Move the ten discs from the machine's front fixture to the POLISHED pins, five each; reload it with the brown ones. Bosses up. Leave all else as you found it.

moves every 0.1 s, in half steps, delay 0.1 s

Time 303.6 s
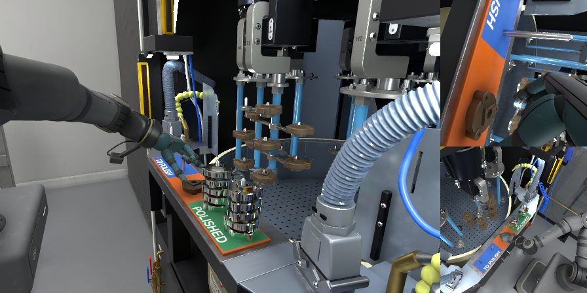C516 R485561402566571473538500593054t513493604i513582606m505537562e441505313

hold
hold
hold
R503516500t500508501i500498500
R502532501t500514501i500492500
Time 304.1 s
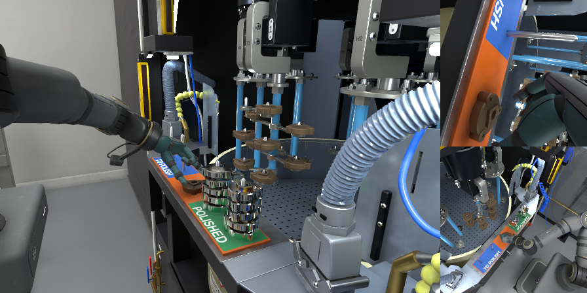C516 R485562402566571473538500593054t513493604i513582606m505537562e441506314

R502540501t500514500
R502534501t500511500
R500522500t500508500i500495499
Rt500499500i500493499
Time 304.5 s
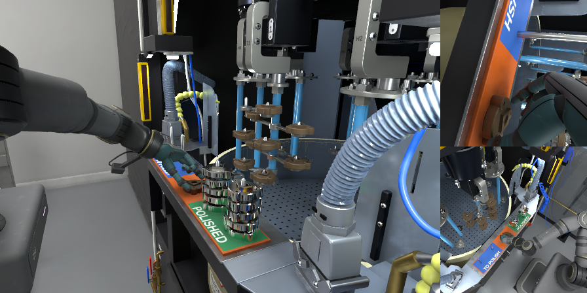C516 R485567402566571473538500593036t512506604i513574606m505537562e443508315

Rt501500500i500503500
Rt501506500i500499500m500500499
Rt501514499i501492500m500500497
Rt501520498i501483499
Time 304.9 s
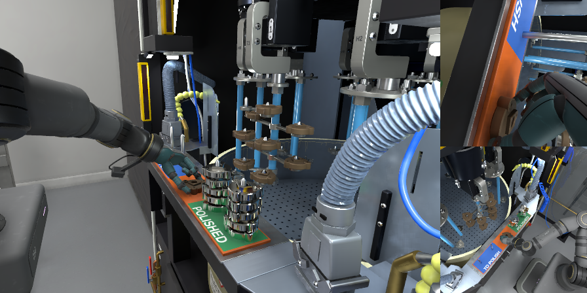C516 R485568402566571473538500593036t513506605i513573606m505537562e443508315

Rm500500497
R502496501t501521496i501482497m500500497
R502476501
R502448501m500500497
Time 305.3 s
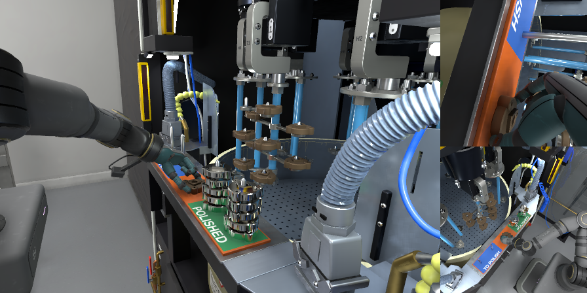C516 R485568402566571473538500593030t513510604i513570606m505537558e443508315

R501410498t501519497e472462487
R500382500e466454485
R503364505500498500500m500500498e466454490
R509362518e476456504
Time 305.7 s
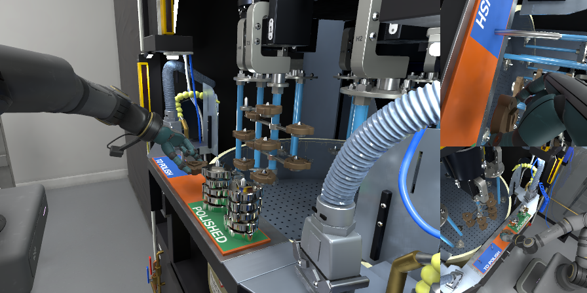C516 R485554402566571473538500593030t513511604i512570605m505537556e440503313

R524376543500496500500
R539394572500492500500t500519497m500501498
R551408592500490500500
R556414602500490500500
